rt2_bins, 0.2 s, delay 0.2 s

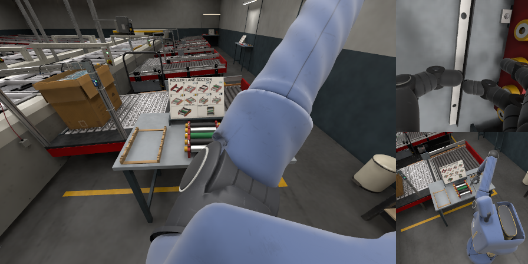R 33 -904 47, 32 12 -94, 90 26 34, 30, tips 0 -11 152, 15 71 177, -15 12 155. Base. Head -74 37. Camera 74 -90 653, 22 -77 -60, -96 -28 0

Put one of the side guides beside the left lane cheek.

0 130 130 130 128 129 128 170 128 122 129 128 126 124 128 133 129 128 128 128 128 128
